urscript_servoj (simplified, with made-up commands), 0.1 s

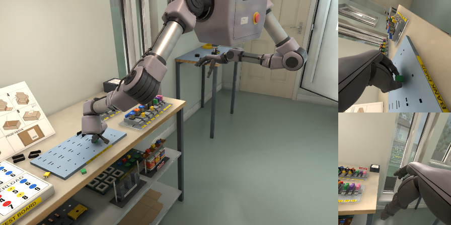R joints -46 11 139 17 -26 17, 316 -239 211, 45 38 -81, 89 -17 42, 96, tips 15 -12 123, 26 105 124, 5 106 125, -16 106 122, -40 102 103. L joints -21 50 84 118 -33 -126, 374 484 38, 56 12 -82, -43 89 -16, 6, tips 15 -27 126, 21 -54 124, 5 -40 109, -11 -40 66, -27 -38 59. Torso joints 641. Base. Camera -602 945 655, 65 -63 -44, -71 -71 -3
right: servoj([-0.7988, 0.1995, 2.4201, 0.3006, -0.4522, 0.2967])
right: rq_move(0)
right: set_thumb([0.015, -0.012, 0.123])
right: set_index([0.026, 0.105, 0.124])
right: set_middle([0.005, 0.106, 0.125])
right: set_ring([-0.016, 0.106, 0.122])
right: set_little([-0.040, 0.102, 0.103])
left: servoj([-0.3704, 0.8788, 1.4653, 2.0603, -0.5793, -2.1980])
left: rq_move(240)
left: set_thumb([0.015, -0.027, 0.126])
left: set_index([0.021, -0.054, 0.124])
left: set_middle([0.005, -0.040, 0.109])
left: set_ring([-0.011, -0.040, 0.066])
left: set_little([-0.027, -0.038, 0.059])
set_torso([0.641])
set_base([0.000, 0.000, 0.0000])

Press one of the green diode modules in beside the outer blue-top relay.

left: servoj([-0.3688, 0.8776, 1.4626, 2.0600, -0.5810, -2.1995])
left: rq_move(255)
left: set_thumb([0.019, -0.043, 0.121])
left: set_index([0.020, -0.040, 0.117])
left: set_middle([0.005, -0.042, 0.114])
left: set_ring([-0.012, -0.041, 0.065])
